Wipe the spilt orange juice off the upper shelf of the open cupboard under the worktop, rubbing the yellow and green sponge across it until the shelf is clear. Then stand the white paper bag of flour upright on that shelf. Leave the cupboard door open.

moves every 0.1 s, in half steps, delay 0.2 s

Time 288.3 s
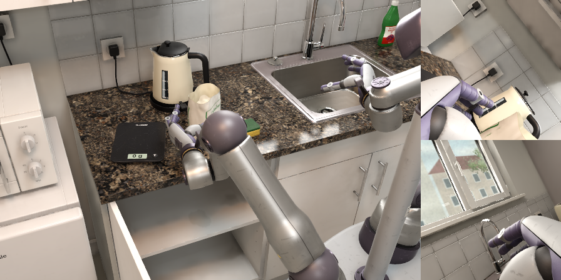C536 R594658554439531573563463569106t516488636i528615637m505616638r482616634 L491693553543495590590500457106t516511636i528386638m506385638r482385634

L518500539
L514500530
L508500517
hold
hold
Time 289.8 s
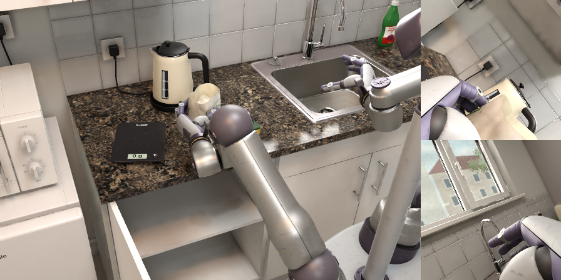C536 R594658554439531573562463569106t516488636i528615637m506616638r482616634 L495693563543495590590500457074t517496637i526405638m505405638r484405634

Lt502460494i499516499m500506498r500503500
Li499517499m500509499r500505500
Lt502463493i499520498m500512498
Lr500505500
Li499520498r500505500
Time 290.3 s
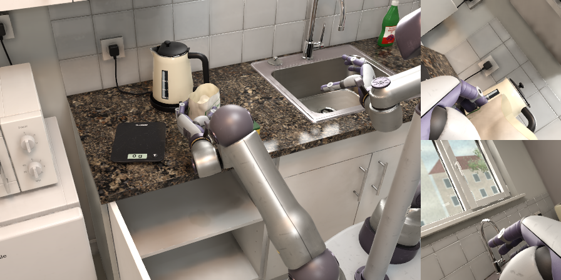C536 R594658554439531573562463569106t516488636i528615637m506616638r482616634 L496693563543495590590500457068t517489637i526405638m506404638r484405634

Lr500505500
L500496504497500501500
L502492508493500503500
L506484518489500507500
L510478530482500510500
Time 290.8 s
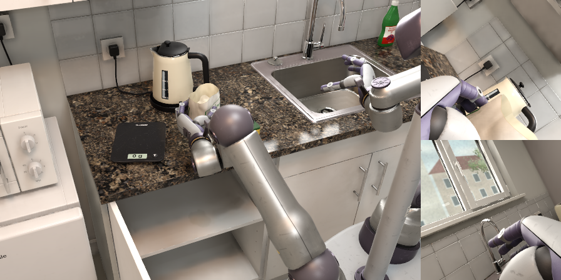C536 R594658554439531573562463569106t516488636i528615637m506616638r482616634 L496693563543497590590500457067t516489637i526406638m505405638r484405634

L512474533477498511500
L514472534476498513500
L513468529481500512500
L508460521489500507500
L503456511495498504500
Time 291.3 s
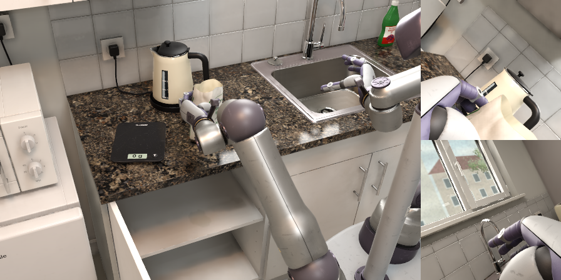C536 R594658554439531573563463569106t516488636i528615637m506616638r482616634 L499689571543519588590499456067t515489637i526406638m505405638r484405634

L502456501t509465494i499518499
L501468498
hold
L498494499
hold
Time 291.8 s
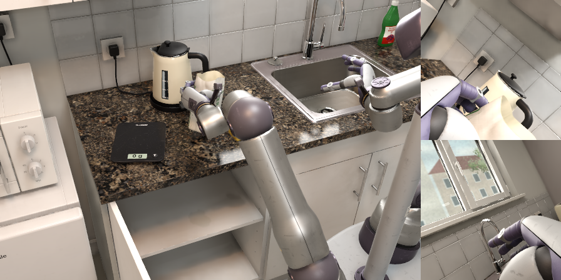C536 R594658554439531573562463569106t516488636i528615637m506616638r482616634 L500682572542522588590499457067t514489637i526406638m506405638r484404634

Lt509465493r500505500
hold
L499494495
L498494485500496500500
L493490465500492500500
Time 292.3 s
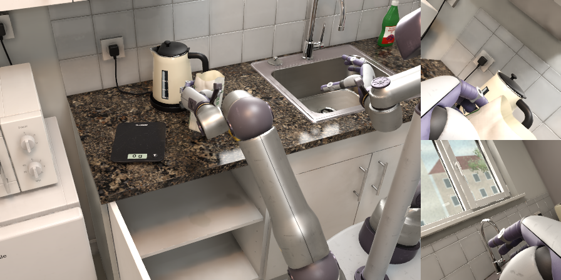C536 R594658554439531573562463569106t516488636i528615637m505616638r482616634 L500682572542522588590500457067t515489637i526405638m506405638r484404634

L488486439500488500500
L484482415500482500500
L483480401499478502500
L482480395501476503500t509465493i498520498r499505500
L482484391502474501500r499505500
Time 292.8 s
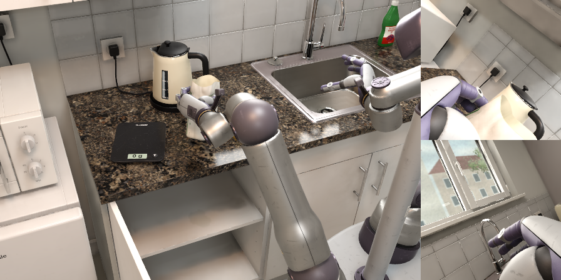C536 R594658554438531573562463569106t516488636i528615637m505616638r482616634 L496679554529522593595500470067t515489637i526405638m505405638r484404634

L483490394500472500500r499505500
L481496392500470500500r499505499
L479502396500468500500r499505499
L477510399500464500500r499505500
L476516408498464499500r499506500
